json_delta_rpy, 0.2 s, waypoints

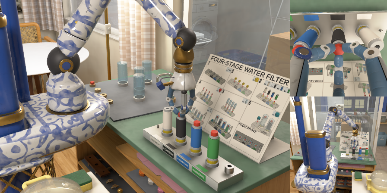R 351 -298 158, 0 1 -100, 52 85 1, 15, tips 0 -16 145, 14 8 146, -13 8 145. Base. Camera -338 -1121 659, 51 77 -38, 83 -55 -1

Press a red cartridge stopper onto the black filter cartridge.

{"arm": {"position": {"x": 0.6, "y": 0.8, "z": 4.8}, "rotation": {"roll": 0.0, "pitch": -0.1, "yaw": 0.0}, "grip": 0.00, "thumb": {"thumb_x": 0.0, "thumb_y": 15.8, "thumb_z": -8.4}, "index": {"index_x": -23.0, "index_y": -12.9, "index_z": -15.1}, "middle": {"middle_x": 21.0, "middle_y": -12.9, "middle_z": -14.0}}, "base": {"forward": 0.0, "left": -0.2, "turn_left": 0.0}}
